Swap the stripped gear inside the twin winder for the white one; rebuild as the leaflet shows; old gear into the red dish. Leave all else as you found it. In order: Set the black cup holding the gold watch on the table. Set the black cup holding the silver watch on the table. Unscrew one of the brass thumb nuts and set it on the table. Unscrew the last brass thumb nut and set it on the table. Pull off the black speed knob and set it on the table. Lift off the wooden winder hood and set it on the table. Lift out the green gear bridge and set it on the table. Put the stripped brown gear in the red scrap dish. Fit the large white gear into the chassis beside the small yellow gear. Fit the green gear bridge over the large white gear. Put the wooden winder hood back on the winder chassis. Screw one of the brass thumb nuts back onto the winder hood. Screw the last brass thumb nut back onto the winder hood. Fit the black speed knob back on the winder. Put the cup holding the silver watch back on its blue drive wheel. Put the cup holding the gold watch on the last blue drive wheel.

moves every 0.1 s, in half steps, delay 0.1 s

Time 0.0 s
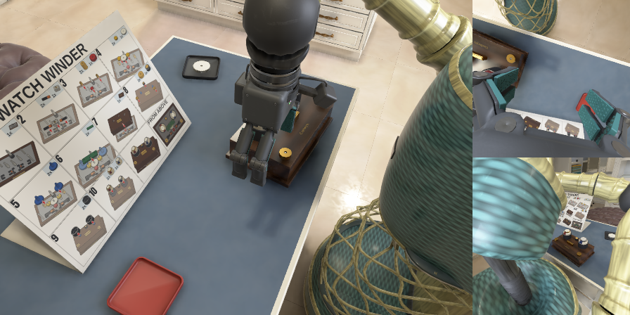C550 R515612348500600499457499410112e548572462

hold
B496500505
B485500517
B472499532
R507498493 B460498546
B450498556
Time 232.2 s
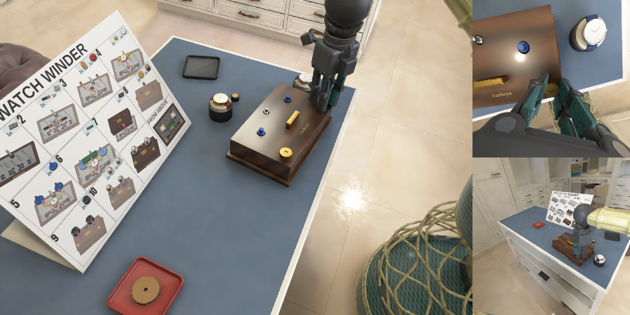C550 R556643417500600499590501543022e617582521

R500502500500586500500e511476494
R500502500500570500500
R500502500500550500500
R500502500500532500500
R500502500500516500500
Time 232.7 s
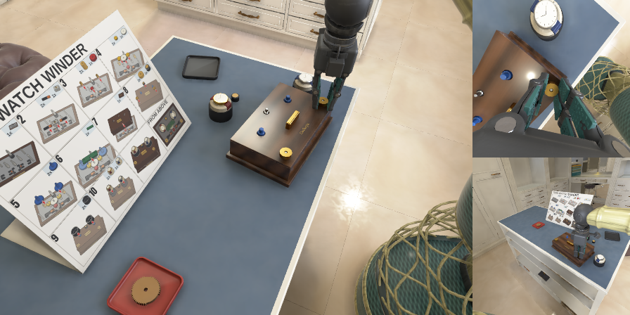C550 R556643417500600499598500481022e620575519

hold
hold
R500502500500504500514
hold
hold
hold
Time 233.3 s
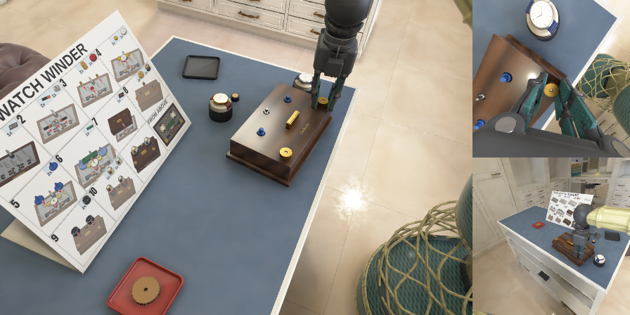C550 R556643417500600499597500478035e620574519

R500490498
R500468498
R491456504500490500503
R470460513500466500500e492510502
R453474519500440500500e480524502
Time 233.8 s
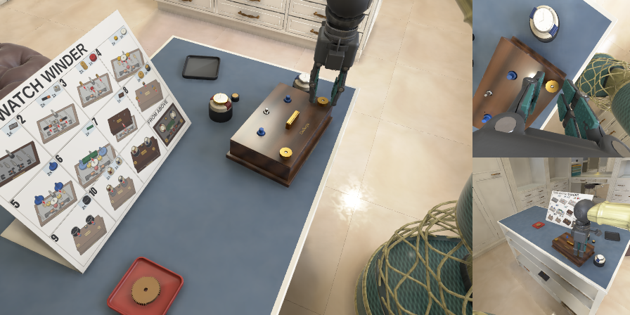C550 R555637418500600499598500480036e621573518

R449490519500420500500e474530504
R453498519500410500500e472534504
R451502519500408502500e472536504
R445508522500410502500e472534502
R444508523500410502500e471532498
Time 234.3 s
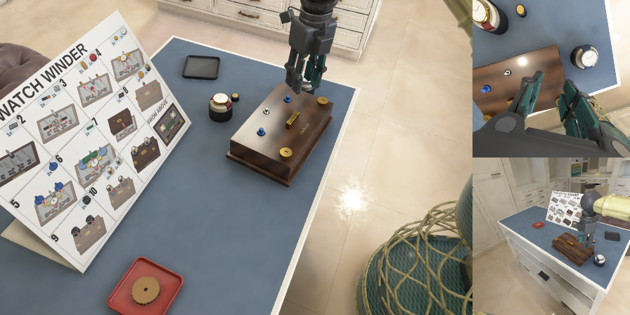C550 R542634423500600498586501551039e614581519

R443508521500408502500e473532498
R445508522500408502500e473534498
R447508522500410502500
R449510521500412502500
R455512518500410502500
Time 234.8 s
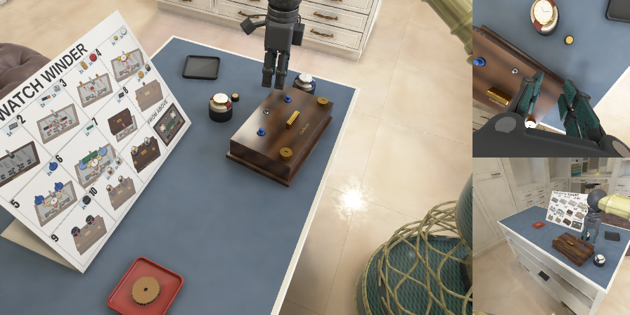C550 R526636430500600498516502599039e607590519

R457512518500410502500
R458514515500410502500e476530495
R462516514500408502500e476532495
R464522514500412502500e481528496
R457538518500440502500e480526494
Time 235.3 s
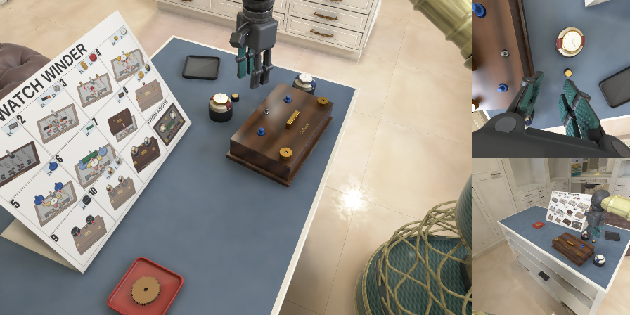C550 R514640435500600498434501575039e600598517

R453550519502470500500e478528493
R466546514502488500500
R487534505
R498518500
R500510500
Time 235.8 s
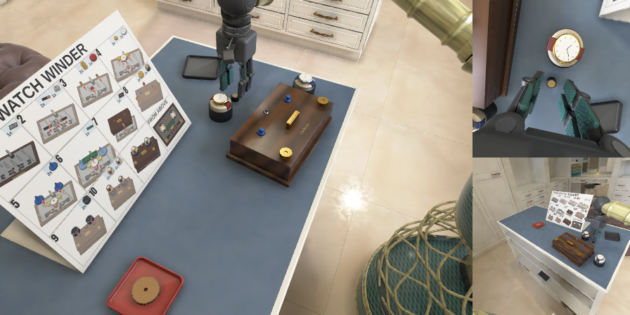C550 R505651439501600499415501552039e596604516

hold
hold
hold
R502500498
hold
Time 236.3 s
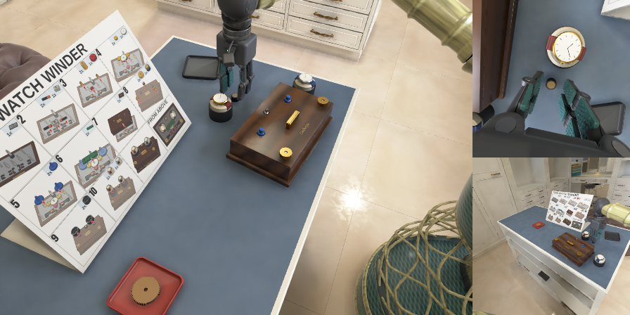C550 R505652439500600499415501552039e596605516

hold
R500500500500500500496
R500510498
R500522498
R500526500
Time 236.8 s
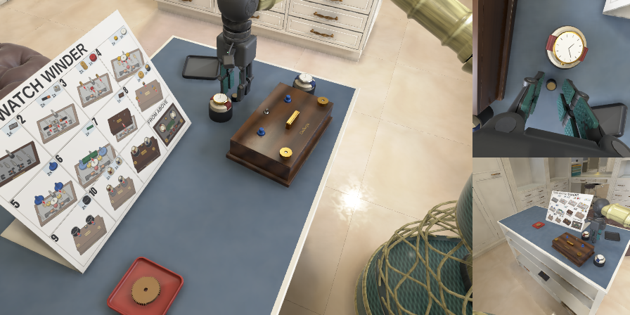C550 R505654438500600499415501552035e596605516

R500524500
R500514500
hold
hold
R502500498500500500472
R500500498
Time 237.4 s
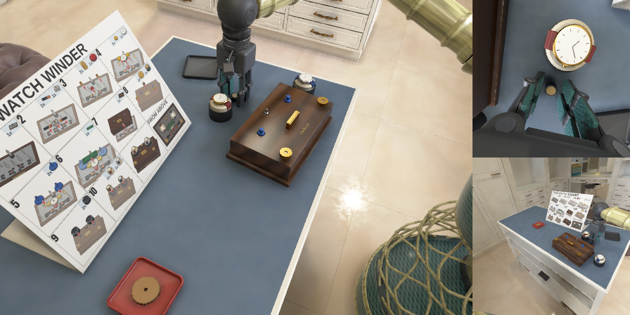C550 R504659439500600499415501552035e596607517

hold
hold
hold
hold
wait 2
R503478497
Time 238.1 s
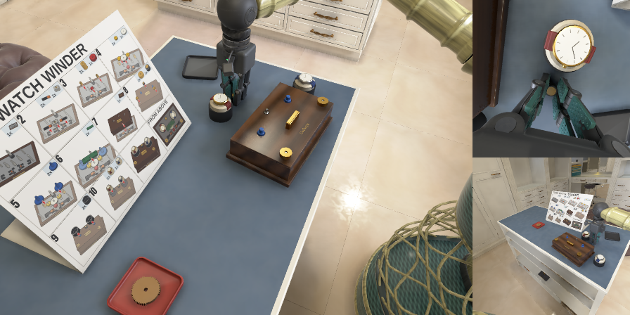C550 R504659439500600499415501552017e596607517

R507454492
R519434473
R534428452
R548436436
R556448426500500500500e496474482
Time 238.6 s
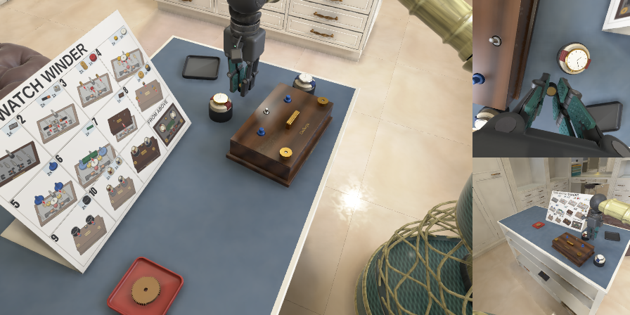C550 R510644431500600499415500552017e596601515

R555464424
R552478429
R539490444
R527500465
R513506485
